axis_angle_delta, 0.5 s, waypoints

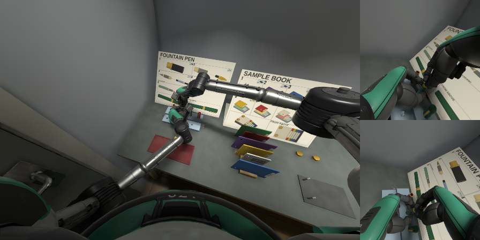R 557 -6 103, 2 -3 -100, 85 53 0, 0, tips 13 40 123, 24 55 126, 6 53 125, -10 43 56, -22 42 51. L 554 -1 60, 77 -40 -50, -46 -89 0, 9, tips 14 -34 123, 24 -58 125, 7 -59 125, -10 -41 56, -22 -41 51. Base. Head 1 50. Camera 99 1 572, 60 1 -80, 2 -100 0

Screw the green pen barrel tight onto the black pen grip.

right position: 0.0 0.0 -0.1; rotation: 0.00 0.02 -1.00 24.4; thumb: 0.4 1.4 -0.5; index: -0.3 -1.0 -0.4; middle: 0.0 -0.7 -0.4; ring: 0.0 0.0 0.0; little: 0.0 0.0 0.0
left position: 0.0 0.0 0.0; rotation: 0.15 -0.20 0.97 0.1; gripper: 0.0; thumb: 0.3 -1.2 -0.4; index: -0.2 0.7 -0.3; middle: -0.1 0.6 -0.3; ring: 0.0 -0.1 0.0; little: 0.0 0.0 0.0
base: 0.0 0.0 0.0
head: -0.1 0.0
